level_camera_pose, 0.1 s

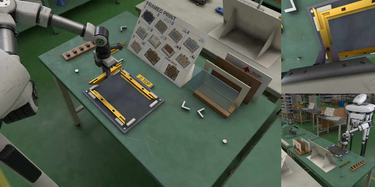R -162 838 768, 0 100 0, 69 0 -72, 17. Base. Camera 931, 1 80 61, 100 -1 0
R460709442500600500569500428017 B500500500

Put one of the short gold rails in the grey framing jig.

R461712440500600500569499428000
